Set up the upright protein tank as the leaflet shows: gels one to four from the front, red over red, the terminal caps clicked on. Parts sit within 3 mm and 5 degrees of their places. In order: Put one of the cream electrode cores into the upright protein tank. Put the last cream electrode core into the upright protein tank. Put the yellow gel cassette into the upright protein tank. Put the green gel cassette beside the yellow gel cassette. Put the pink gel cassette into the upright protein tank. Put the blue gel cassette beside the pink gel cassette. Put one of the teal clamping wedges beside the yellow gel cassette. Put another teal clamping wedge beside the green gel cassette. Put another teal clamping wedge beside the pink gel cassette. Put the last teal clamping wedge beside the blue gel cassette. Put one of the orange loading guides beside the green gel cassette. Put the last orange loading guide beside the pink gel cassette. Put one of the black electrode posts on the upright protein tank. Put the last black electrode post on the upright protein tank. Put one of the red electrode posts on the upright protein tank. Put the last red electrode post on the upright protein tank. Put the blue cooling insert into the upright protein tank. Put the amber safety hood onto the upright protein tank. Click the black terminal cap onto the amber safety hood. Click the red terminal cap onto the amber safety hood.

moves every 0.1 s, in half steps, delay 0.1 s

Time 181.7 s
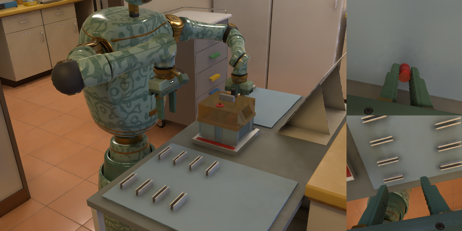C525 R491627520500600499442499419051e429578483 L564667622500600499582500442017e563603694

L498404499500500500500
L497404497
L492406483
L486408468
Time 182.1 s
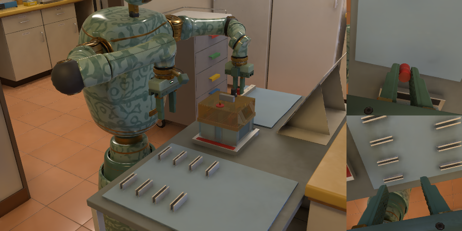C525 R491627520500600499442499419051e429578483 L563650622501600499582499442017e564596695

L476420444
L467432425
L459448408
L456460401
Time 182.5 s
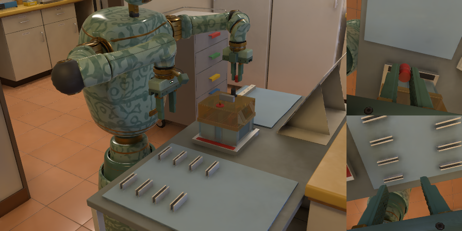C525 R491627521500600499442499419051e429578484 L559633611500600500582500442017e569587682

L454466398
L454466398
L454468398e493476390
L454468398e484480391
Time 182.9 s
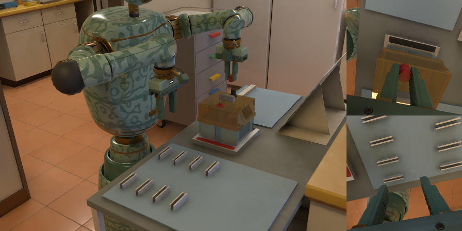C525 R491627520500600499442499419051e429578484 L549625590500600501582500442017e571579658

L454472398
L455482402
L463516419
L475548441
